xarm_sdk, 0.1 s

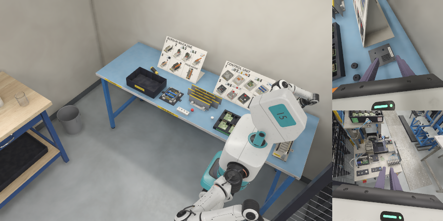R 312 -485 365, 61 -22 -76, -34 -94 0, 15. L 139 746 92, -55 14 -82, 24 97 0, 63. Base. Camera 50 -921 1505, -34 58 -74, 84 55 4
right.set_servo_cartesian([312.4, -485.3, 364.8, -180.0, -40.2, -20.1])
right.set_gripper_position(98)
left.set_servo_cartesian([138.5, 746.1, 92.3, 179.9, -34.7, 166.1])
left.set_gripper_position(418)
base.move(0.0, 0.0, 0.0)

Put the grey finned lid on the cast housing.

right.set_servo_cartesian([312.4, -485.2, 364.8, -180.0, -40.2, -20.1])
left.set_servo_cartesian([107.6, 751.8, 73.3, 179.9, -34.7, 176.9])
base.move(-0.1, 0.0, 0.0)
